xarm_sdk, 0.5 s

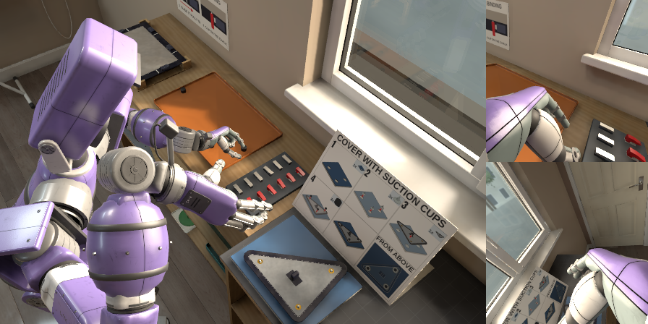R 438 -141 568, 45 67 -59, 68 -68 -25, 96, tips 15 -12 123, 21 106 124, 4 106 125, -13 107 122. L 422 361 96, 70 -17 -69, -23 -97 0, 21, tips 15 -22 124, 15 -72 126, 6 -43 74, -10 -40 66. Base. Camera 448 -602 1195, -1 64 -77, 100 0 -1
right.set_servo_cartesian([437.5, -140.8, 568.1, -156.7, -50.3, 26.7])
right.set_gripper_position(850)
right.move_thumb(14.9, -12.0, 123.1)
right.move_index(21.1, 105.6, 124.2)
right.move_middle(3.9, 106.3, 125.3)
right.move_ring(-12.5, 106.7, 121.6)
left.set_servo_cartesian([421.7, 360.6, 95.6, 179.8, -46.3, -13.1])
left.set_gripper_position(186)
left.move_thumb(14.6, -21.5, 124.4)
left.move_index(15.0, -71.9, 125.6)
left.move_middle(6.1, -43.1, 74.3)
left.move_ring(-10.0, -40.3, 66.0)
base.move(0.0, 0.0, 0.0)

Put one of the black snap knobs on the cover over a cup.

right.set_servo_cartesian([437.7, -140.8, 567.8, -156.7, -50.3, 26.6])
left.set_servo_cartesian([392.1, 444.0, 66.0, 180.2, -46.0, -5.3])
left.set_gripper_position(188)
left.move_thumb(14.7, -21.3, 124.4)
left.move_index(14.9, -72.4, 125.6)
left.move_middle(6.0, -43.1, 74.4)
left.move_ring(-10.0, -40.3, 66.1)
base.move(0.0, -0.2, 0.0)
